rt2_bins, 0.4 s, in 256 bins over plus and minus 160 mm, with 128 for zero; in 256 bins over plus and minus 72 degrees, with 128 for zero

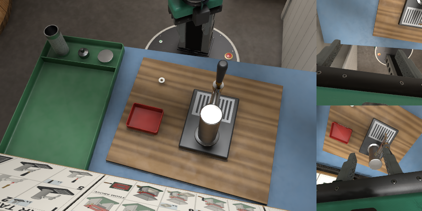R 530 122 1179, 0 0 -100, -59 81 0, 52. L 499 468 1219, 0 0 -100, 0 -100 0, 110. Camera 1019 225 1785, -41 -19 -89, -30 95 -6

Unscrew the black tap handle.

0 136 158 119 128 128 42 135 128 128 128 128 128 128 0
